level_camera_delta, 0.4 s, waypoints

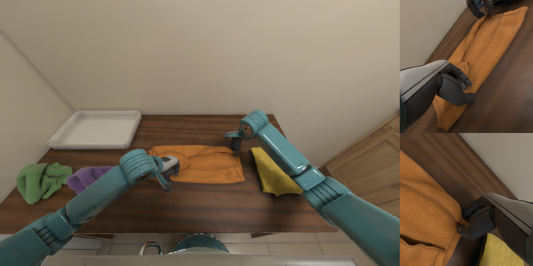R 166 526 346, 0 94 -34, 6 34 94, 21, tips 15 29 124, 21 65 125, 4 65 125. L -111 522 223, -1 99 -16, -35 -15 -92, 21, tips 15 -29 124, 21 -65 125, 4 -65 125. Base. Head 0 49. Camera 1354, 0 75 66, 100 0 0

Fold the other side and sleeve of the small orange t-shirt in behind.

R500501500500500500499t500500500i500501500m500500500 L504480492508529497504t500503500i500497500m500497500 B500500500 E501500
